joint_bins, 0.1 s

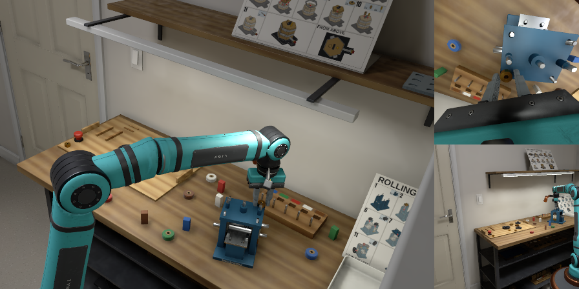R joints 22 6 90 0 83 -69, 676 -248 166, 0 -1 -100, -73 68 -1, 30. Base. Camera -253 -735 1014, 68 51 -53, 64 -77 9

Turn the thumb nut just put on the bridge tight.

128 128 128 128 130 86 70 128 128 128
